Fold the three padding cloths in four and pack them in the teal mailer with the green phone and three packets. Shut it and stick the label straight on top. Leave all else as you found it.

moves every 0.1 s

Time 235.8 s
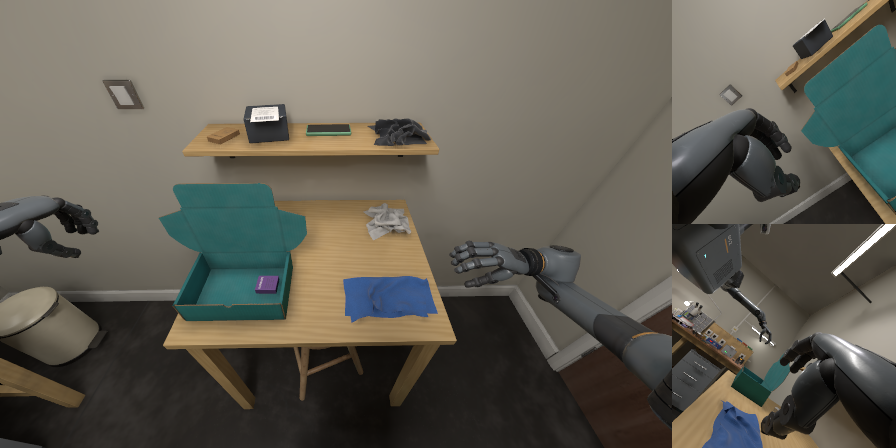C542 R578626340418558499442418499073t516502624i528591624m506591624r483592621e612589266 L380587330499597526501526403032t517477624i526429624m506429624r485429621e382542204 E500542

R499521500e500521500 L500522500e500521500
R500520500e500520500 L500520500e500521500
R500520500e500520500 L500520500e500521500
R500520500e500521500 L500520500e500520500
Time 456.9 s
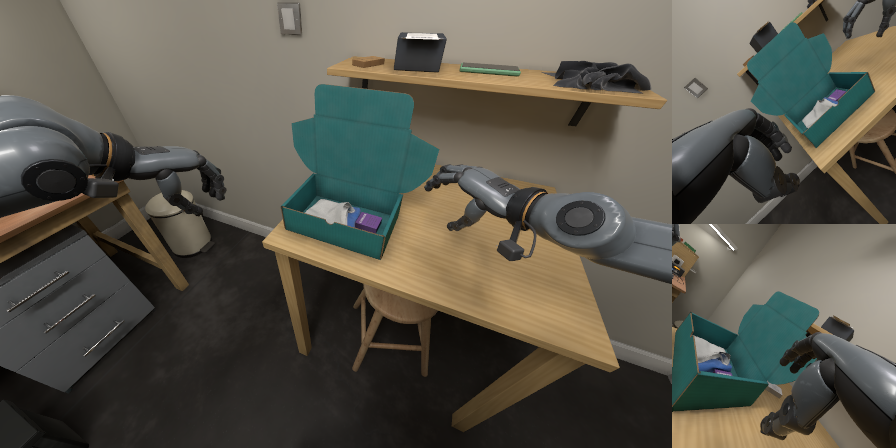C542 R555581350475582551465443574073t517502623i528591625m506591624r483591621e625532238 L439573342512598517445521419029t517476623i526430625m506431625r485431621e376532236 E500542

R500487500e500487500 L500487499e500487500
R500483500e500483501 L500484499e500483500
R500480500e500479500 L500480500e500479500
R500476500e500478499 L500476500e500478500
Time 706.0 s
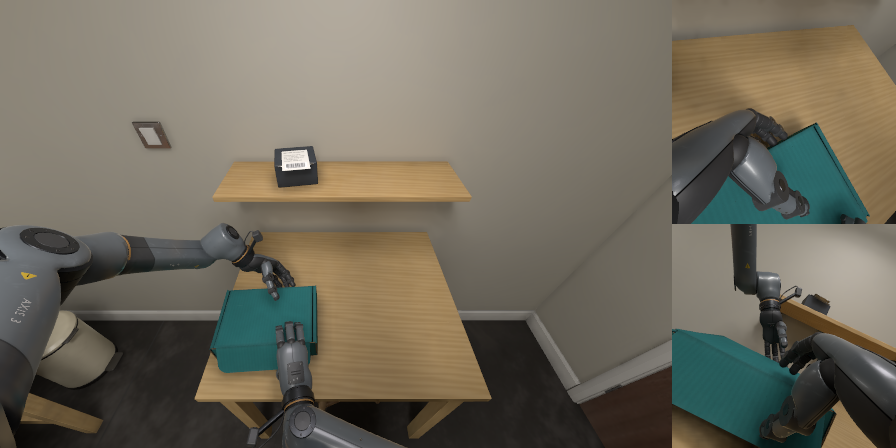C542 R466667315470571564497433574074t516498623i527588625m506589625r484589621e567628241 L461661352553559439481438424084t517503623i528404625m506402624r483401621e405565297 E500542

R502503515t500514500 Lm500503500
R502500515505501500500t500515500 Lr501507501
R502496516t500517500 Lr501508501
R501490515503501500500t499517500 Lm500505501r501509501
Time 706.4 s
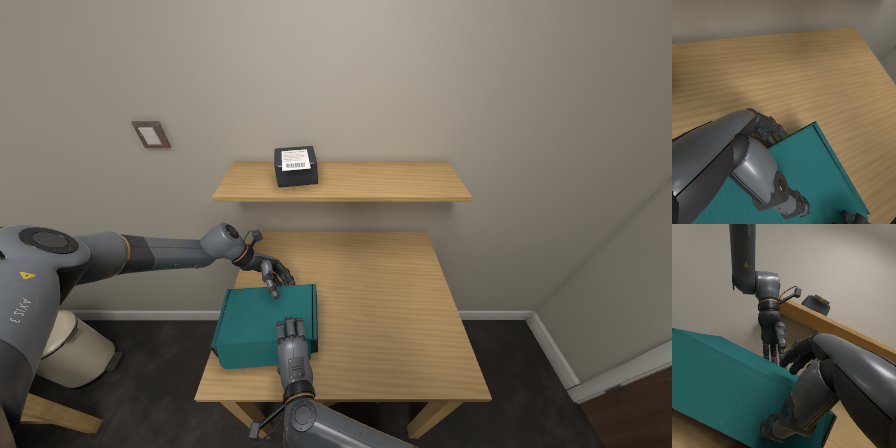C542 R467666317471571564496432573073t517499623i527588625m506589625r484589621e567628241 L461661352553560440481439423085t517503623i528403625m506400624r483400620e405564296 E500542

R501486512t500518500 Lm500506501r501510501
R501484510502500500500t500519500 Li500501500m500507501r501511501
R501485509501500500500t500518500 Lm500507501
R501490507t500517500 Lm500508500r501511502
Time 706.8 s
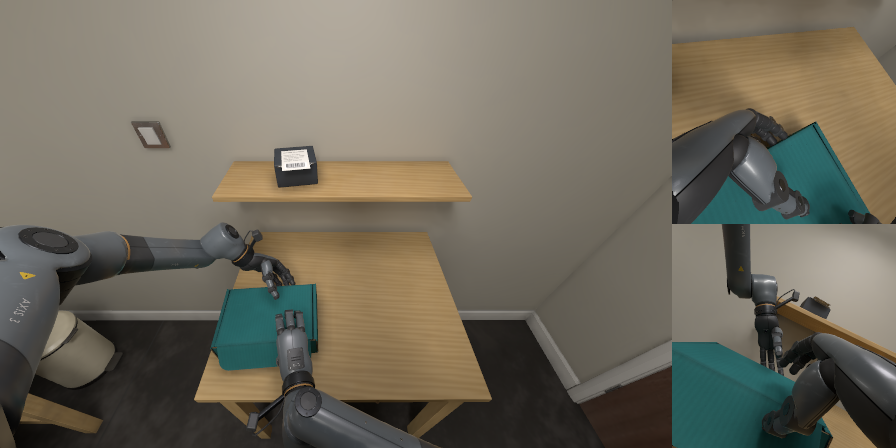C542 R467661319471572563496433574067t516506623i527588625m506589625r484589621e567628242 L461661352553560440481439423084t517503623i528404625m506401624r483401620e405564296 E500542

L502502493r501511502
Lr501512502
Rt500512500 Lm500508501
hold
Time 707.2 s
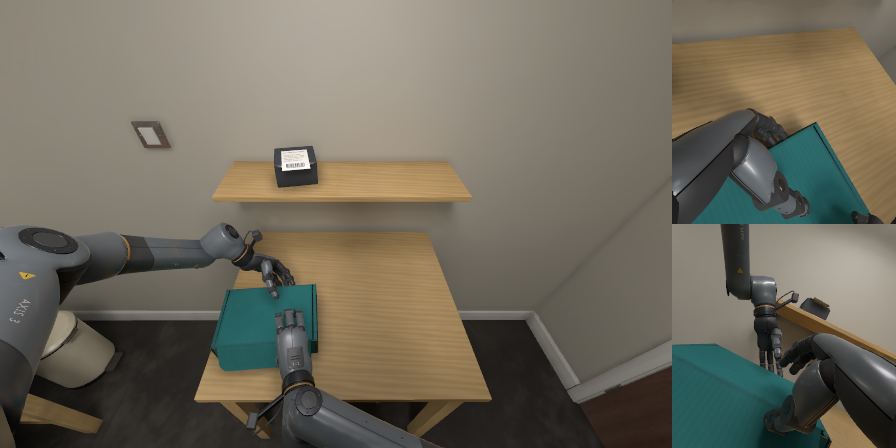C542 R467660319471572563496433574064t516508624i527588625m506589625r484589621e568627242 L461661352553560440481439423084t517503623i528404625m506402624r483402621e405564296 E500542

R500500505t501510500 Lr501512501
Rt501508500 Lr501512501
Lr501513501
Rt501505500
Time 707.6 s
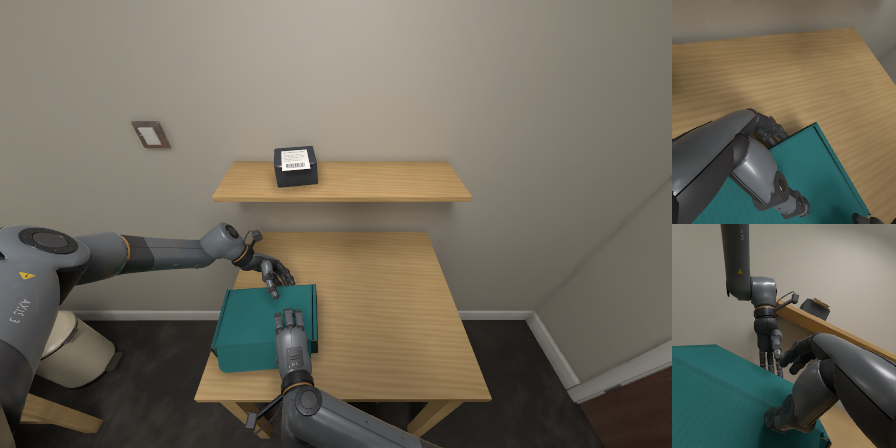C542 R466660319471572563496433574062t517510624i527588625m506589625r484589621e567628242 L461661352553560440481439423083t517503623i528404625m506403625r483402621e405564296 E500542

Rt501504501 Lm500508500
Rt501503501
R502502506t501502501
Rt501502500
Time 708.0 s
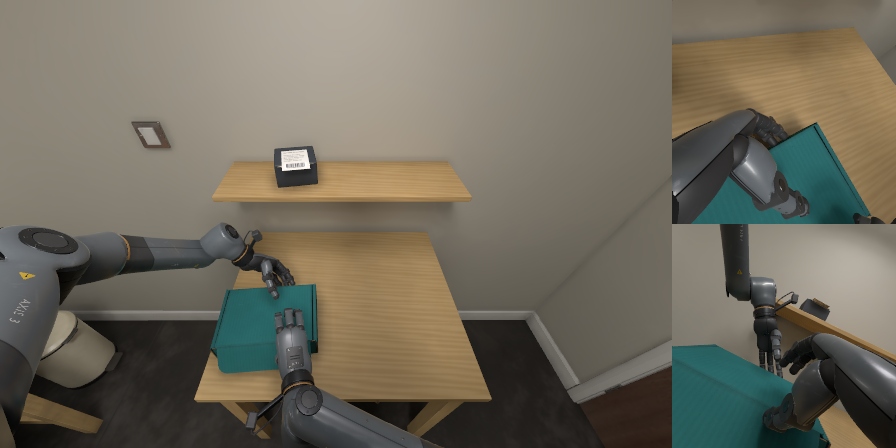C542 R466659319471572563496433574063t518509624i527588625m506589625r484589621e568628242 L461660352553560440481439423083t517503623i528404625m506403624r483403621e405564296 E500542

Rt499500500i500501500m500501500r500501500 Lr501512501
R501504503501502500500t499497500i500503500m500503500r500502500 Lm500507501
R501505500499503500500t499498500i500501500m500501500r500501500
R501507499496503500500t499492500i500505500m500505500r500505500
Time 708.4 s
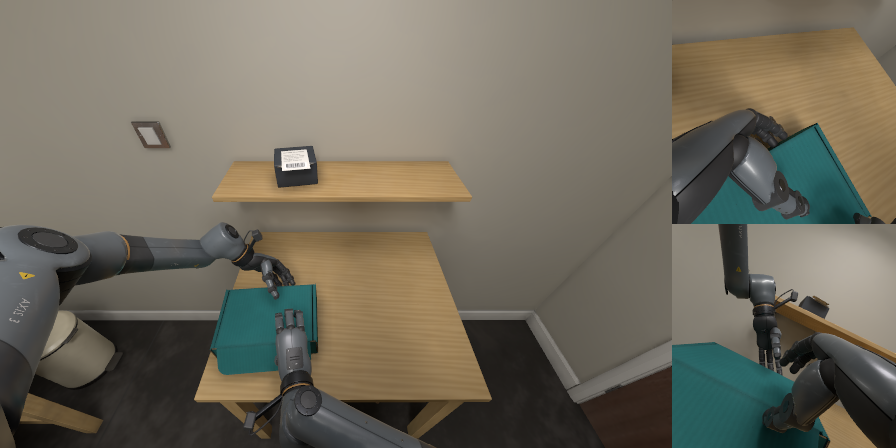C542 R467660318472574562498435576065t518509624i528590625m506590625r484590621e567628241 L461660352553560440481439423082t517503623i528404625m506405625r483405621e405564296 E500542

R502507498495504500500t499493500i500500499m500500501r500501500
R503508499495505500500t499487499i500505500m500505500r500505500
R503509500494505500500i500502500m500501500r500501500 L502502495m500503500r501508501
R503509501494505500500t499487498i501507500m500507499r499507500 Lm500501500r501506501
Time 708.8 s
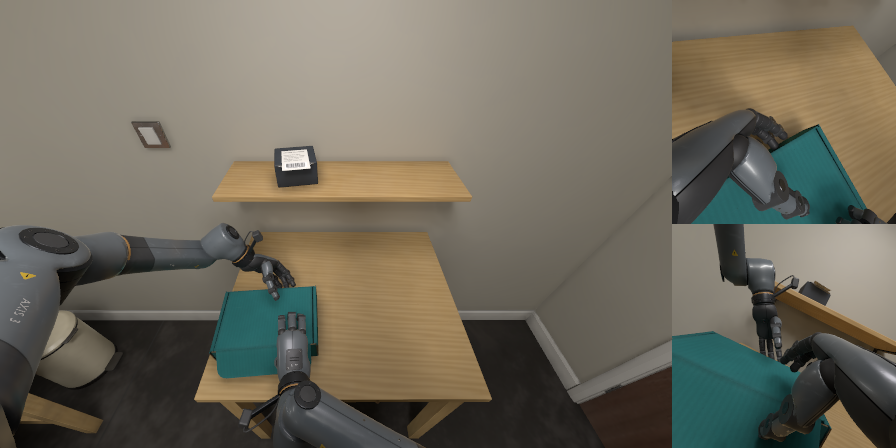C542 R468663317475579556503443582081t517497623i528595625m506594625r483595621e565628239 L461661351553559439481438424081t517503623i528404625m506408625r483409622e405564296 E500542

R504508501494505500500t499492499i500502500m500503500r500502500 Lr500504501
R504509502494505500500t499490498i501506500m500507500r499507500 Lm500498500r500503501
R504509503494505500500t499496499i500502500m500502500r500502500 Lm500498500r500503500
R504507505495505500500t499494497i500504500m500507500r499507500 Lm500498499r500502500
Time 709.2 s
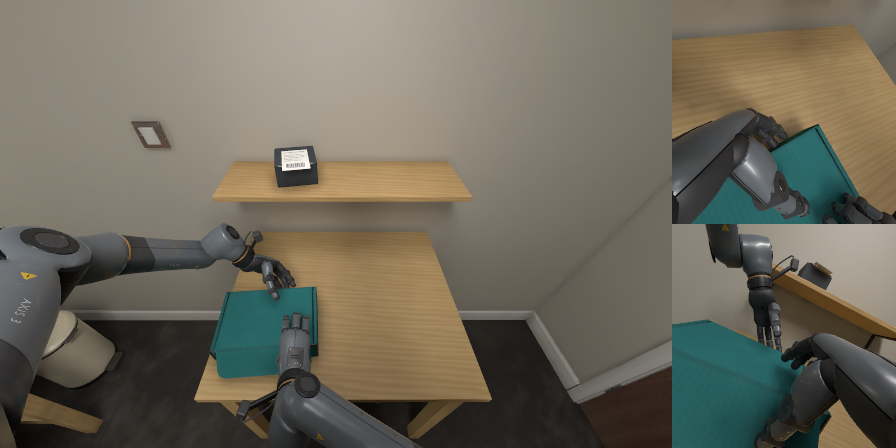C542 R469666317479585549509452587096t517486622i528600625m506600625r483600621e562629238 L461661351553559439481438424082t517503623i528404625m506406625r483407622e405565296 E500542

R503506506496503500500t499494497i501506499m500507500r499506500 Lm500498499
R503505508497502500500 Lm500498500r500502500
R502503509t499500500
R501502509t500505502r500501500 Lm500499500r500502500
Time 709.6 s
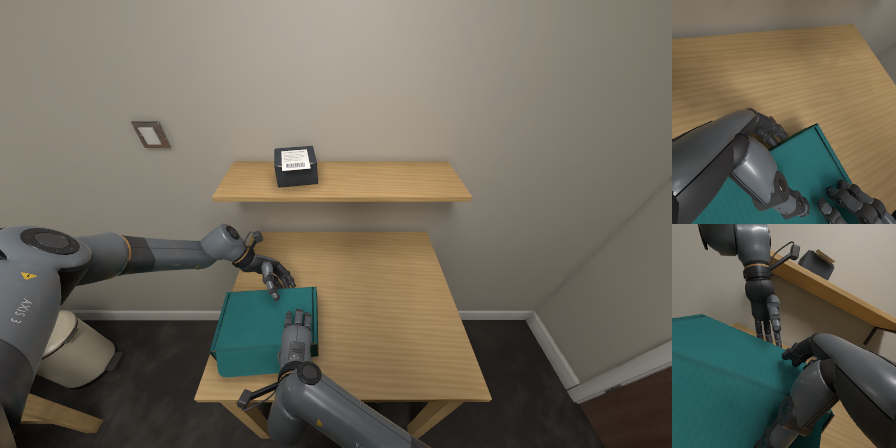C542 R470668320480587546511456589096t517480618i529604624m506607625r482606621e560629239 L461661351553558438481438424083t517503623i528404625m506404625r483404621e405565296 E500542

R501502509t500508503
R502502510t500510504
R502501512501500500500t500512504
Rt500513504
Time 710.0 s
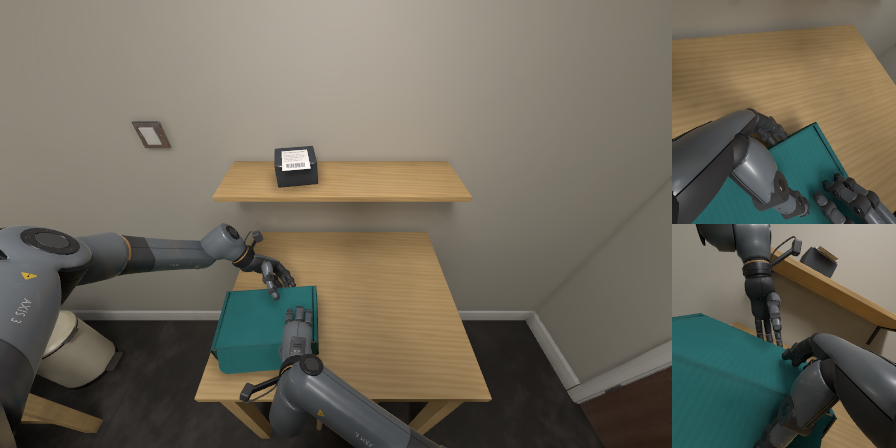C542 R470668322479587544511457590096t516480619i529604624m506607625r482607621e560629241 L461661352553559439481438424084t517503623i528404625m506401624r483401620e405565296 E500542

R501501507t500516505
Rt501517505
Rt501518505 Lm500503501r501507502
Lm500504501
Rt502517505 Lr501508502
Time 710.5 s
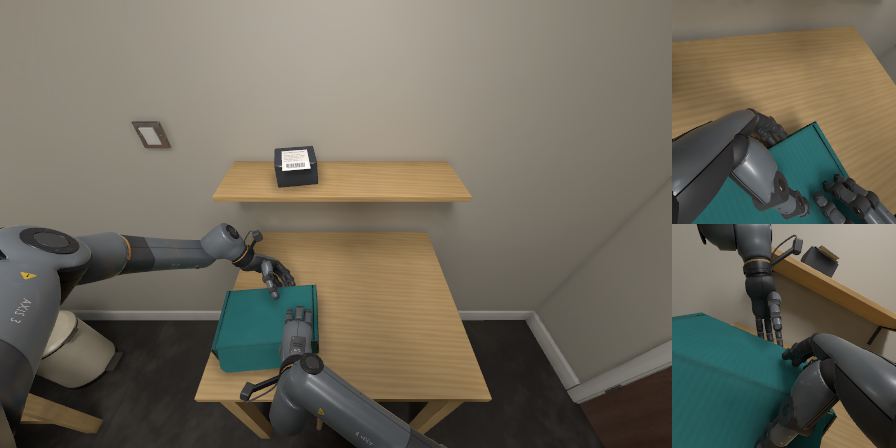C542 R470668322479587544510457590096t516482620i529604624m506607625r482607621e560628241 L461661352553559439481438423084t517503623i528404625m506401625r483401621e405564296 E500542

Lm500505500r501509501
hold
Rt502516505 Lm500505500r501509501
Lm500505501r501509501
Lm500505501
R502499506 Lr501509501
R502498506502501500500 Lr501509501
R501496506501501500500 Lm500505500
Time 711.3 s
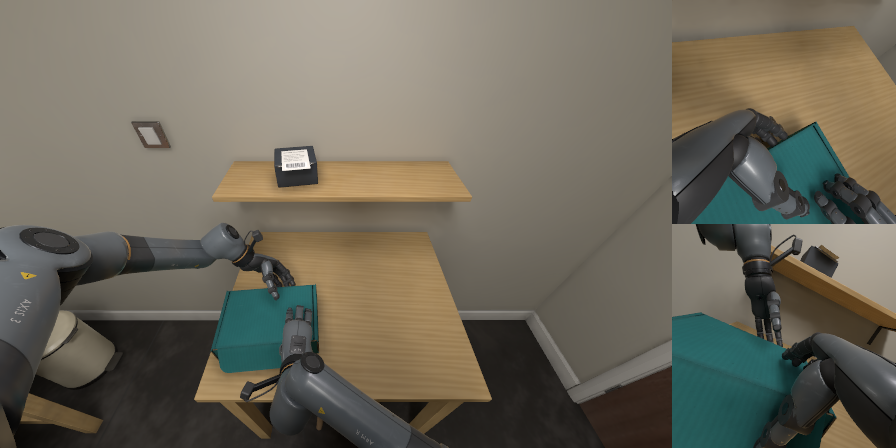C542 R470668322479587544510457590096t516481620i529604624m506607625r482607621e560628241 L461661352553559439481438423084t517503623i528404625m506403625r483402621e405564296 E500542

R501494506 Lm500506500r501509501
R501492506501501500500
R501492506 Lr501509501
R501493505501501501500t502515504 Lr501509501
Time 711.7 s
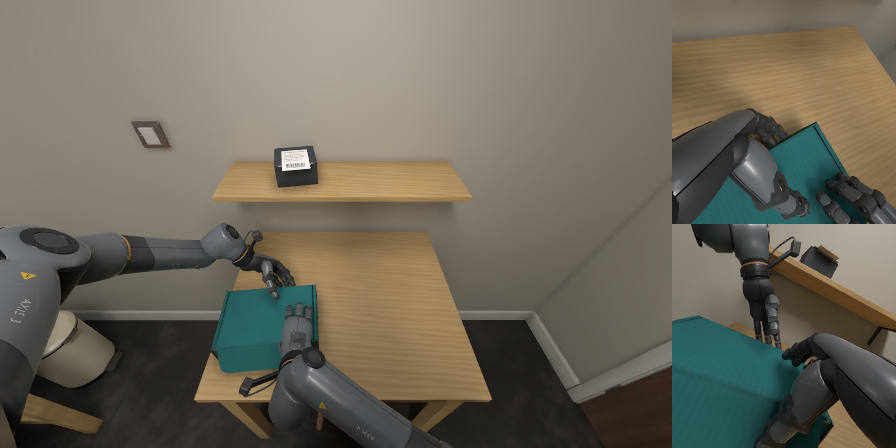C542 R470666323479588543511458590096t516484621i529604624m506607625r482607621e560628241 L461661352553559439481438424083t517503623i528404625m506403624r483403621e405564296 E500542

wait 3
Rt502512503
Rt502511503
Rt502510503
Rt501509502
Rt501508502
hold
Rt501506501
hold
Rt501506501
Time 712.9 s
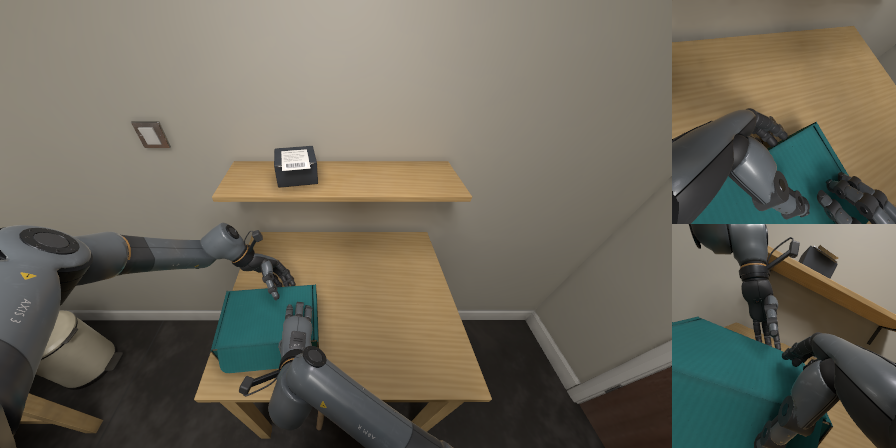C542 R470665323479588543511459590096t517486621i529604624m506607625r482607621e560628241 L461661352553559439481438423083t517503623i528404625m506403624r483403621e405565296 E500542

hold
Rt501507502 Lr501510501
hold
Lm500505501
hold
Rt501508502
Rt501507502 Lr501509500
Rt501507501 Lm500504500
R501499504
Lr501508501
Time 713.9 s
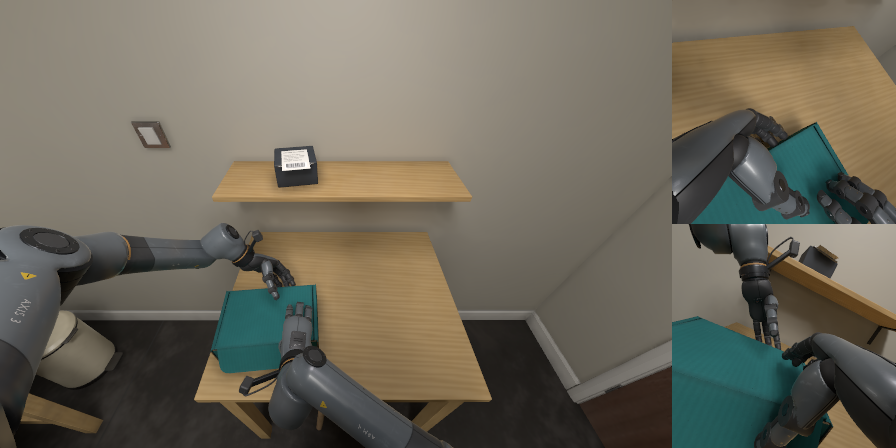C542 R470665323479588543511459590096t517486621i529604624m506607625r482607621e560628241 L461661352553559439481439423083t517503623i528404625m506404625r483404621e405565296 E500542

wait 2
Lr501508501
R501498503 Lm500504500
R500500497
R500501490502500499500
R499501486503500499500
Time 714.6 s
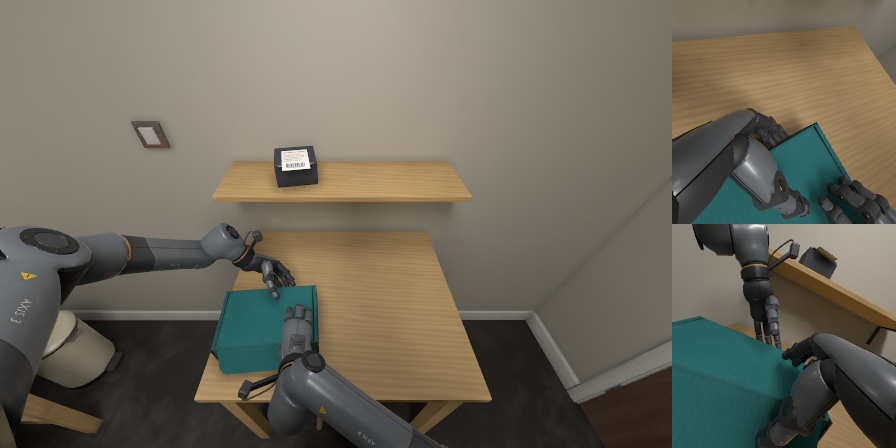C542 R470666321479588543511458590096t517489621i529604624m506607625r482607621e560628240 L461661352553559439481438424083t517503623i528404625m506404624r483404621e405565296 E500542

R499502484
R498502482502500500500 Lm500501500r501506501
R498501483503499500500 Lr500504501
R497500484505498500500 L500500498m500498500
